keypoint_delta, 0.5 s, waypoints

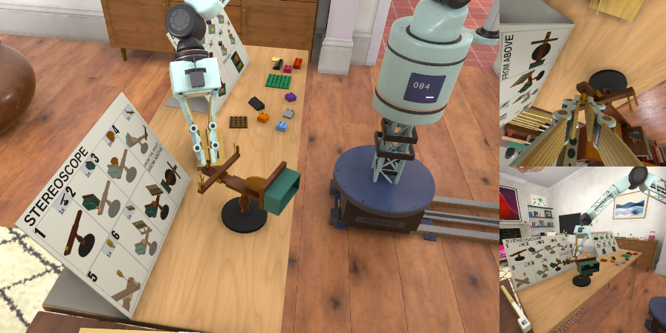R -98 667 793, 17 77 -62, 96 1 27, 11. Camera 822, 1 66 75, 100 -2 0

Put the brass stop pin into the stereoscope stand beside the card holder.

R499511500511501503491501498
